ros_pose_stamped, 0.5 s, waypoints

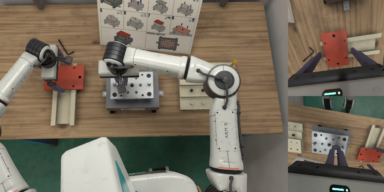R 477 -4 175, 0 0 -100, 10 100 0, 11. L 572 255 64, 0 0 -100, -100 10 0, 128. Base. Camera 178 -46 1104, 25 -3 -97, -12 -99 1
right_pose: {position: {x: 0.4766, y: -0.0038, z: 0.1754}, orientation: {x: 0.048, y: 0.999, z: -0.001, w: 0.000}}
right_gripper: {position: 0.0109}
left_pose: {position: {x: 0.5724, y: 0.2555, z: 0.0645}, orientation: {x: -0.672, y: 0.740, z: -0.002, w: 0.001}}
left_gripper: {position: 0.1279}
base: {forward: 0.0000, left: 0.0000, turn_left: 0.000}

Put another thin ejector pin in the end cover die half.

right_pose: {position: {x: 0.4766, y: -0.0038, z: 0.1474}, orientation: {x: 0.047, y: 0.999, z: 0.002, w: 0.001}}
right_gripper: {position: 0.0090}
left_pose: {position: {x: 0.5735, y: 0.2553, z: 0.0648}, orientation: {x: -0.673, y: 0.740, z: 0.003, w: 0.000}}
base: {forward: -0.0004, left: 0.0000, turn_left: 0.000}
